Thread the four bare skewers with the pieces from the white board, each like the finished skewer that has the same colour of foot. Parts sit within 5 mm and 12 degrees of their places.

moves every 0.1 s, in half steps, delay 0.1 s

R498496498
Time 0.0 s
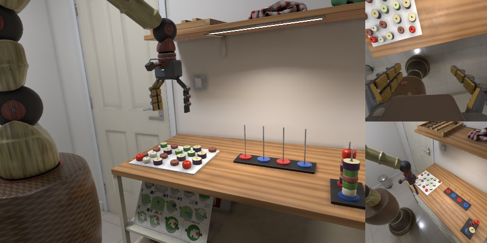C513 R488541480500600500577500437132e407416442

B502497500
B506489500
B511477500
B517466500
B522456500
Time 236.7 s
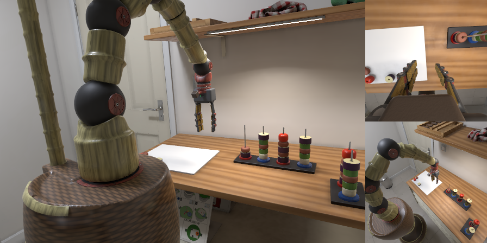C513 R518575540501600500587499450054e480437471

R394532497
R396530497
R396532495
R394532497
R394532499
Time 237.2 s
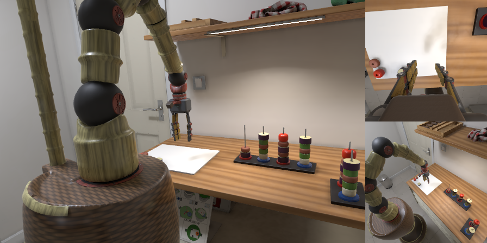C513 R490585540501600499587499450054e468436474

R396536497
R400540497
R414544496
R432546496
R458542497
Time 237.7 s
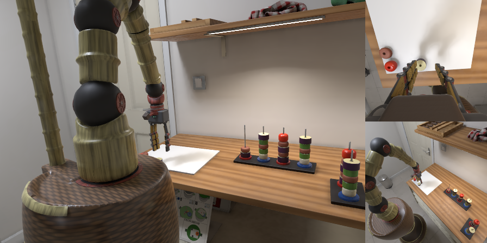C513 R465596541501600499587499450054e457440479

R480534499
R494516498
R500502498
hold
hold
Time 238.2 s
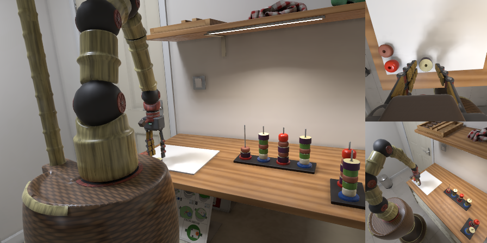C513 R461602541500600500587500450054e454444483

R500512498
R500530496502500500492
R500538496
R500530498
R500516496
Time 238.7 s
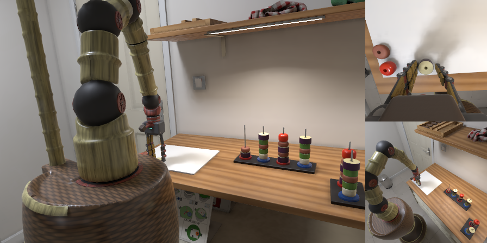C513 R461608541500600500587500450054e455448486

hold
hold
R500496496
hold
hold
hold
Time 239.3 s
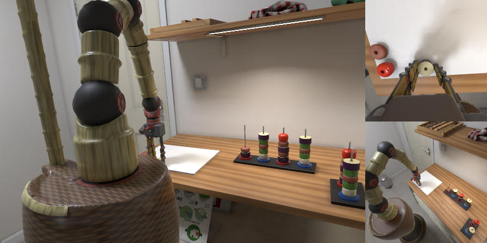C513 R461610540500600500587500450046e455449488

hold
R500496498500500500497
hold
hold
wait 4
R500478496
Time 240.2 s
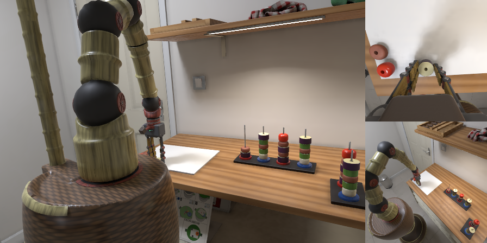C513 R460610541500600500587500450044e455449488

R506460496
R528438497
R552432497
R576432500
R592442498
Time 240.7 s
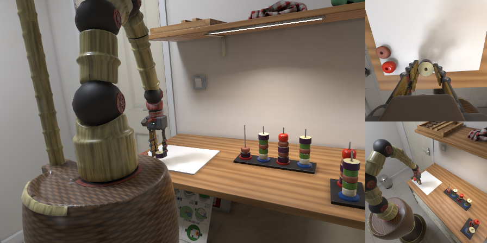C513 R466599540500600501587500450044e457443481

R600452497498500500500
R600456499
R602458499
R602458497
R602458497
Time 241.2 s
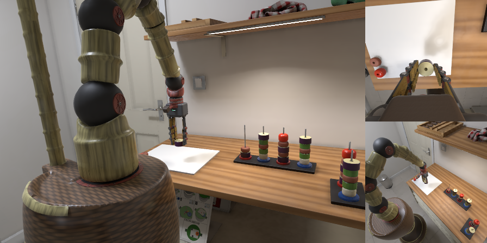C513 R491587540499600500587501450044e468438475

R602458497
R602458499
R602460499
R602460499
R602460497
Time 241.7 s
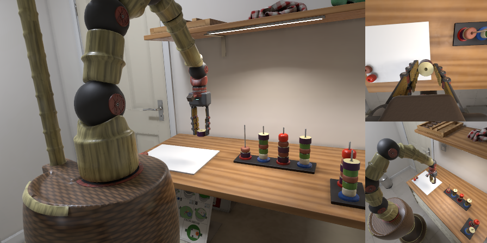C513 R518577540499600500587501450044e479437471

R604460497
R604464497
R604468497
R602472497
R596478498
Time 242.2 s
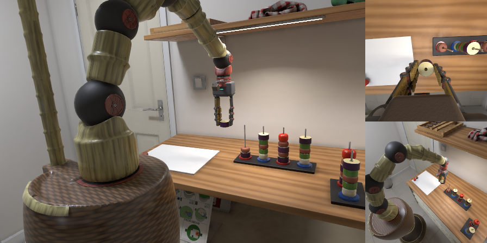C513 R545568540499600500587501450044e491440471

R582486498
R560490496
R540494497
R518494498
hold
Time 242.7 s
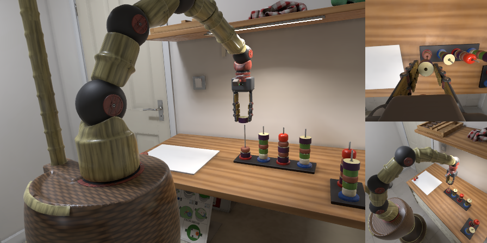C513 R565565540499600500587501450044e500446472

hold
hold
hold
hold
R500498498
hold
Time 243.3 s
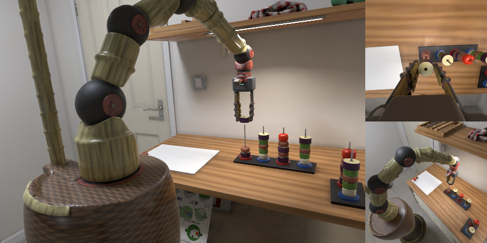C513 R565565540500600500587500450044e501446472

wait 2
R498508496
R498522496
R498534496
R500540498
R500560498
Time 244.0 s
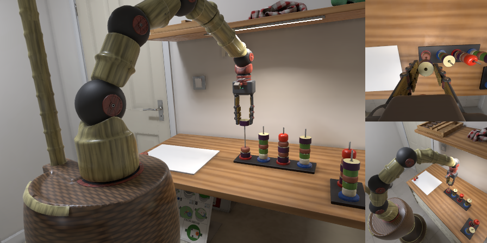C513 R565570540500600500587500450044e502448473

R498580498
R498588498
R500580498
R500560498
R498540496
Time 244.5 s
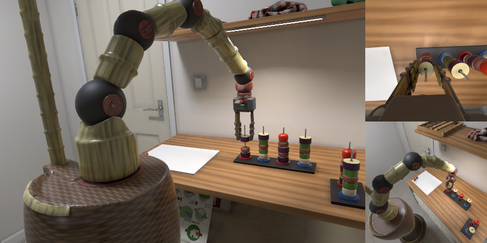C513 R565590540499600500587500450044e507458478

R498518498
R498506498500500500508
R500500498
Re508504510
hold
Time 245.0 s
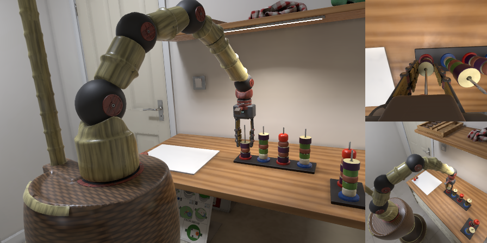C513 R565596540500600500587500450044e508461479

hold
hold
hold
hold
hold
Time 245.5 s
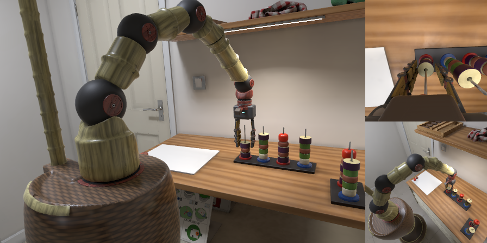C513 R565596540500600500587500450052e508461479

hold
R500478498
R498456498
R500424498
R498404496
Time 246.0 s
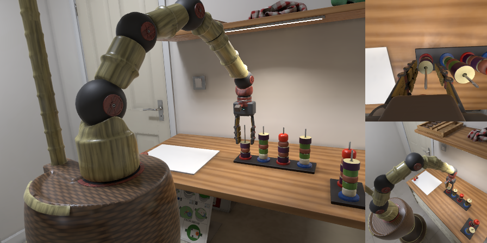C513 R565591540500600500587500450052e507458478

R498390498
R492392498500500500500
R470404505
R440424512
R412458516
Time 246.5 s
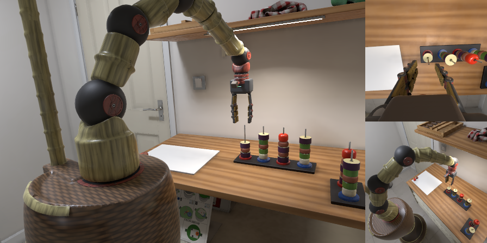C513 R561565540500600500587500450052e500445472

R396490521
R390512521
R392518521
R394522519
R396524517
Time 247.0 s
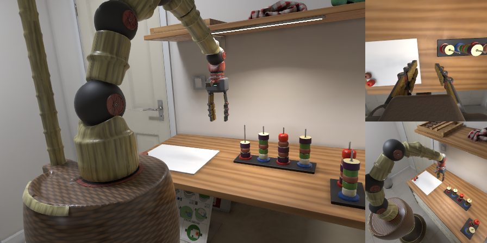C513 R534565547501600500587499450052e486438472

R396526517
R396526519
R396526519
R396524519
R396526519
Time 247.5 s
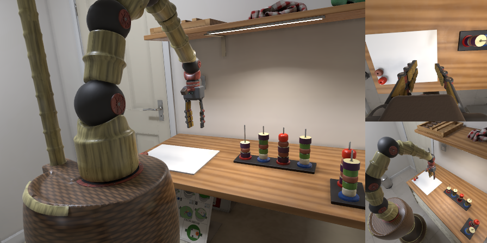C513 R507573553501600500587499450052e474437476

R396528519
R396526519
R396524519
R396526519
R396526519
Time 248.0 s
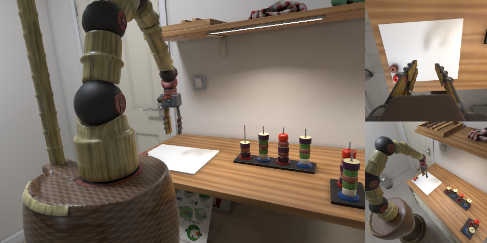C513 R479580559501600500587499450052e463439482

R396526519
R396526519
R398530519
R402534516
R414540514
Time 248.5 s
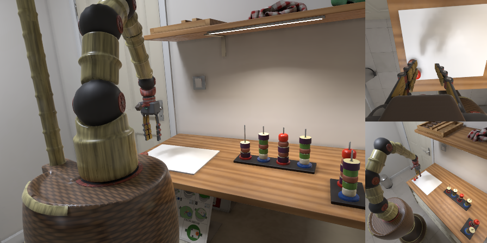C513 R452589565501600499587499450052e450444489

R432542512
R458540505
R482530502
R496516498
hold
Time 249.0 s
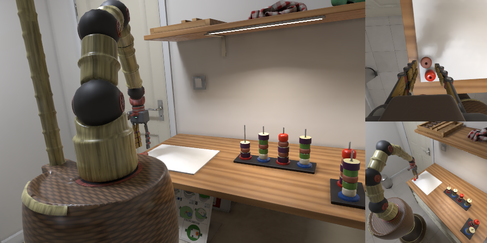C513 R439600568501600499587499450052e443452495

hold
hold
hold
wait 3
R502494496
hold
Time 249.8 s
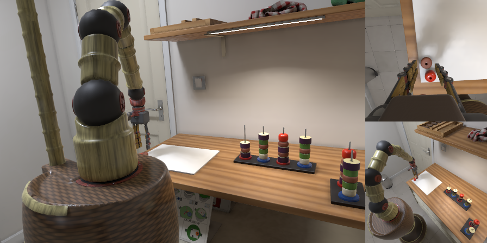C513 R439600568500600500587500450052e443452496

hold
hold
R500510498
R500522498
R502534498
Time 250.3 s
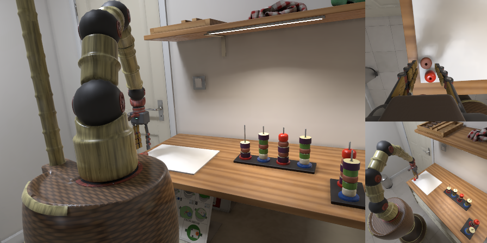C513 R439601568500600500587500450052e443453496

R502538498500500500490
R500534496
R500524496
R500510496
hold
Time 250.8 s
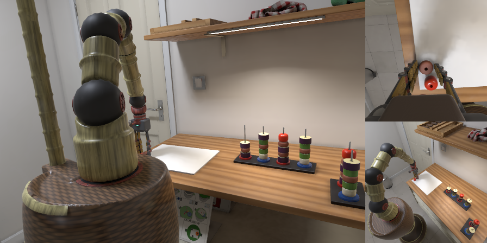C513 R439610568500600499587499450047e443459500

hold
hold
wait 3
R500496498502500500497
hold
hold
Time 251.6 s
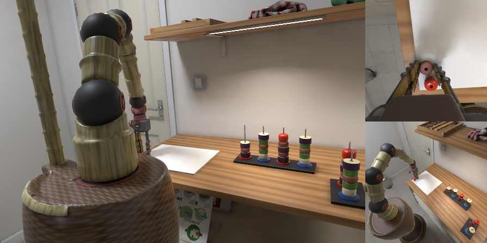C513 R439610568500600500587500450042e443459500

hold
hold
hold
hold
R502480496
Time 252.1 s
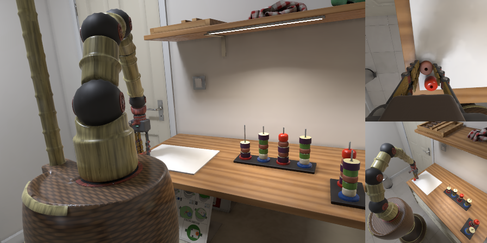C513 R439610568500600500587500450039e443459500

R506460496
R528438491
R554432485
R578436482
R592448480
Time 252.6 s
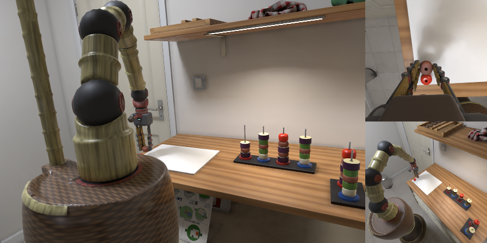C513 R445600566500600501587500450039e446452495

R599458477
R601462477
R601464477
R601464475
R601464475
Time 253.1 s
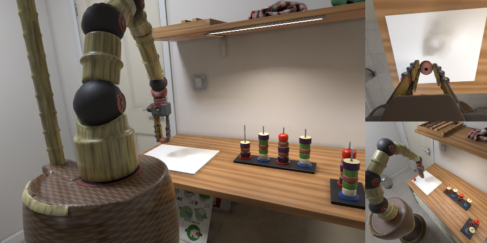C513 R470589561499600501587501450039e459444487

R601466475
R601466477
R601466477
R601464477
R601464475
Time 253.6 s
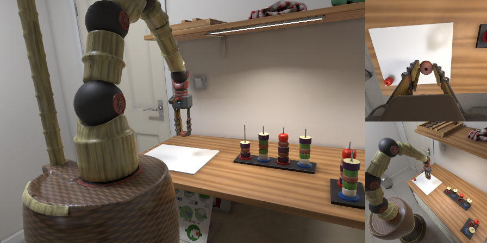C513 R497581555499600501587501450039e471441480

R601464475
R601466475
R603466477
R601468477
R601468475
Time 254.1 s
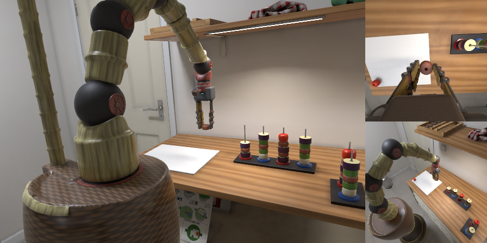C513 R524572549499600501587501450039e482439475

R603472475
R605476475
R603480475
R593484478
R580490480
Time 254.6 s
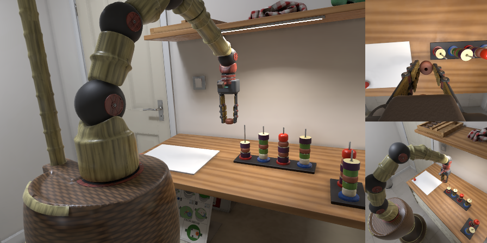C513 R551566543499600501587501450039e494442472

R560492484
R540494489
R518496494
hold
hold
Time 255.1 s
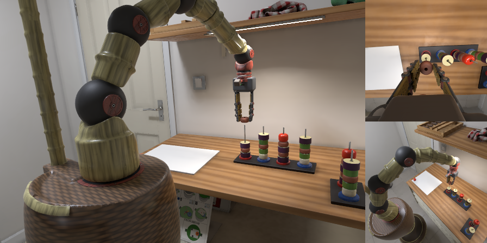C513 R566565540499600500587501450039e501446472

hold
hold
hold
R498496498
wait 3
R498508498
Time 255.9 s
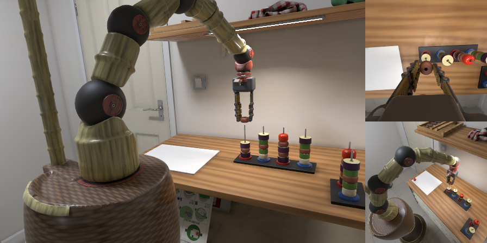C513 R565565540500600500587500450039e501446472

R496520496
R496528496
R498530498
R500546498
R500562498
